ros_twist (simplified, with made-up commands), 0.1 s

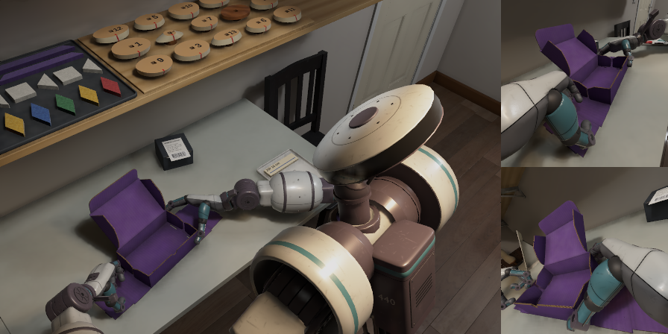R 626 33 837, -6 88 -46, 100 8 1, 119, tips 22 -23 146, 31 136 147, 7 136 152. L 565 306 833, -16 -37 -92, -80 59 -10, 30, tips 24 -24 134, 24 -93 136, 9 -54 93. Base. Camera -151 662 2087, 45 -56 -69, -73 -67 7

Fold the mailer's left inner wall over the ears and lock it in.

right_twist: {linear: {x: 0.000, y: 0.000, z: 0.000}, angular: {x: 0.00, y: 0.00, z: 0.00}}
right_gripper: {position: 0.119}
right_thumb: {thumb_x: 0.000, thumb_y: 0.000, thumb_z: 0.000}
right_index: {index_x: 0.000, index_y: 0.000, index_z: 0.000}
right_middle: {middle_x: 0.000, middle_y: 0.000, middle_z: 0.000}
left_twist: {linear: {x: 0.038, y: 0.048, z: 0.014}, angular: {x: 0.28, y: -0.51, z: -1.09}}
left_gripper: {position: 0.030}
left_thumb: {thumb_x: 0.000, thumb_y: 0.000, thumb_z: 0.000}
left_index: {index_x: 0.000, index_y: 0.000, index_z: 0.000}
left_middle: {middle_x: 0.000, middle_y: 0.000, middle_z: 0.000}
cmd_vel: {linear: {x: 0.000, y: 0.000}, angular: {z: 0.00}}
